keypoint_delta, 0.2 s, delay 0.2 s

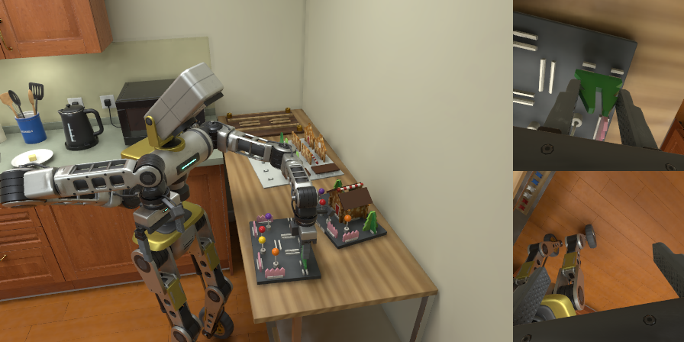R -251 612 698, 0 100 0, -49 0 -87, 110. L 127 818 877, 0 100 1, 10 1 -99, 39. Base. Camera 914, -2 51 86, 100 3 0

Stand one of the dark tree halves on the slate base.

R500500500 L501501495499499503500500494 B500500500
